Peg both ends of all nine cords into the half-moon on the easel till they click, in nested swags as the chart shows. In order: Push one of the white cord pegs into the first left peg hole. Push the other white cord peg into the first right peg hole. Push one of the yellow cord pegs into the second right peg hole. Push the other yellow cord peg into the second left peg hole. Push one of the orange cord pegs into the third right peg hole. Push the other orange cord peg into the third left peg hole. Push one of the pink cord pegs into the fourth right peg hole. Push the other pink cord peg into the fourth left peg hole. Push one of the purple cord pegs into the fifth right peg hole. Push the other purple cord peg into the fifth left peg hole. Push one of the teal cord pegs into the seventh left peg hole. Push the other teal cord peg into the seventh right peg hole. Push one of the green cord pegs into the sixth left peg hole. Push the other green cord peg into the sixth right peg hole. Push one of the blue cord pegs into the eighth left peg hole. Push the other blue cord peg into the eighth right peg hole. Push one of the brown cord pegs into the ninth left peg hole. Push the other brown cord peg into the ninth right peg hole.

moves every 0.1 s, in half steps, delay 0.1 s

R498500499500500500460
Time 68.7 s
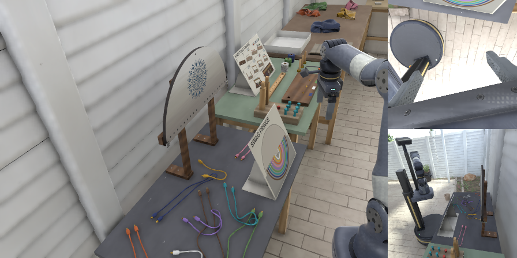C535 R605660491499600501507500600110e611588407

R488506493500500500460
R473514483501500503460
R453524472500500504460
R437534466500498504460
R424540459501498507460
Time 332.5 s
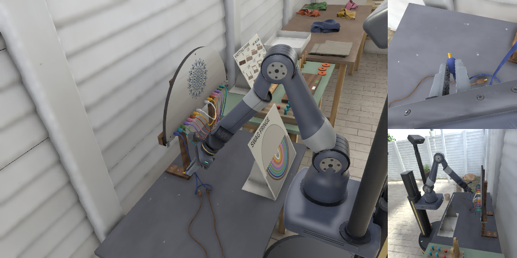C535 R472709476436576496495501600013e552596460

R554438574502526499500
R554440580502526499500
R552446584502526499500
R550456591500526497500
R550466594500524497500
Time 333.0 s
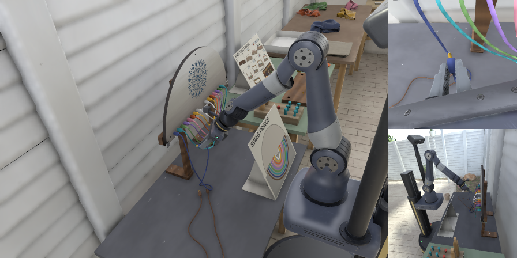C535 R487693497437577513519500598013e572587458

R548472598499524496500
R549476599501524494500
R547480600501522494500
R547482600499522496500
R547482600497520497500
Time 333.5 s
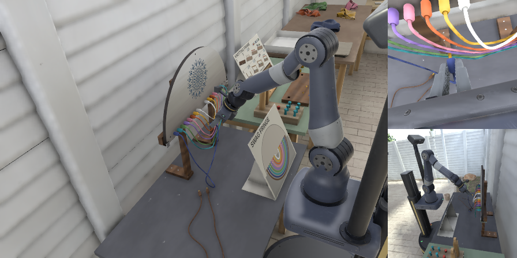C535 R501686524444579525540499592013e578586461

R548482598499518498500
R546482596
R546482596500504500500
R545480595
R545480595
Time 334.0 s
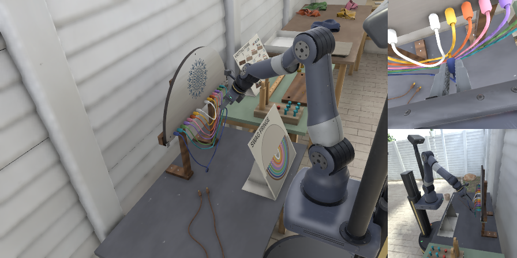C535 R514681551448580529549500587013e580589470

R544480596
R545480597
R542482597
R535484598
R520492592
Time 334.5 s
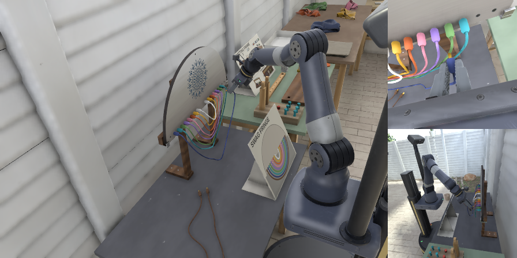C535 R527676580448580529549500587013e581596488

R504498579
R489504553
R481506528
R483504511
R488502504
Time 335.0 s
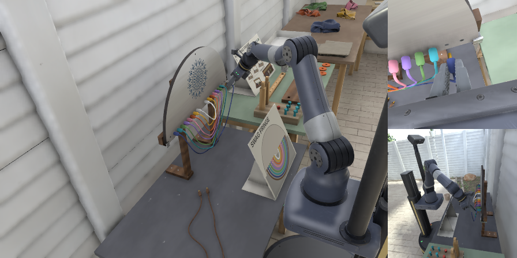C535 R525677593448580529549500587013e579603498

hold
hold
hold
hold
hold
